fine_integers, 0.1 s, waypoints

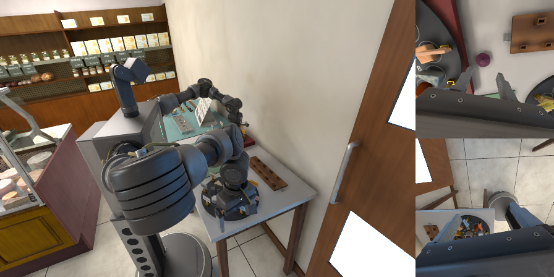R 409 -359 1142, 0 0 -100, -88 -47 0, 110. L 548 362 956, -1 -1 -100, -2 -100 1, 53. Base. Camera 338 -749 1667, 2 87 -50, 99 -7 -9
40931,-35899,114201,-26945,16113,-44,11000,54808,36241,95626,31342,-365,-94,5342,0,0,0

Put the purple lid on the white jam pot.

41002,-35868,114185,-26947,16080,-2,11000,55148,36911,91532,31378,-623,-43,5342,1,0,-1
